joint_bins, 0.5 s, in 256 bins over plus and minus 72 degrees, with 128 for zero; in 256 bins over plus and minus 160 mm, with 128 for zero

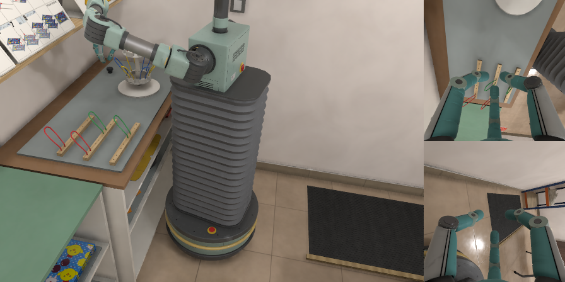R joints 19 26 -131 63 -134 72 72, -90 -394 468, -63 -53 -57, -78 42 47, 45, tips 0 -31 147, 27 15 146, -27 16 147. L joints 113 25 -103 85 -104 107 -103, 539 124 1072, 1 0 -100, -59 -81 0, 23, tips 0 20 146, 17 -10 147, -17 -10 147. Torso joints 358. Base. Camera -494 1366 1781, 29 -75 -60, -92 -39 5

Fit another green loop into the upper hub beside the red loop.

128 128 128 128 128 128 128 81 128 128 128 128 128 128 128 128 128 122 155 117 141 123 113 73 42 128 128 128 128 128 128 128 128 128 128 128 128 128
